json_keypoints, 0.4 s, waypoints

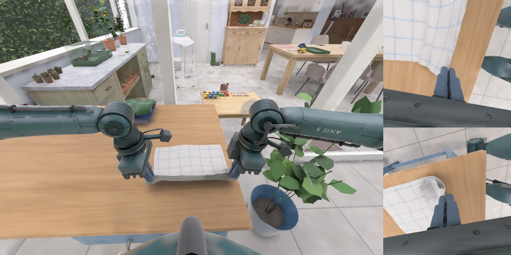R 363 -129 923, -3 14 -99, -100 -3 3, 2. L 352 127 923, -2 -14 -99, -100 -3 2, 2. Base. Head 0 39. Camera 115 0 1304, 78 0 -63, 0 -100 0
{"right": {"points": [366.7, -146.7, 1041.7, 374.4, -129.1, 922.7, 352.0, -129.7, 923.3]}, "left": {"points": [354.8, 144.0, 1041.8, 341.2, 126.6, 923.3, 363.6, 127.2, 922.8]}, "base": [0.0, 0.0, 0.000], "head": [0.001, 0.683]}

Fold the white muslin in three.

{"right": {"points": [342.1, -146.7, 1063.3, 345.2, -129.2, 944.1, 322.8, -129.8, 945.6]}, "left": {"points": [329.8, 144.5, 1063.3, 311.5, 127.0, 945.5, 334.1, 127.6, 944.0]}, "base": [0.0, 0.2, 0.000], "head": [0.001, 0.684]}
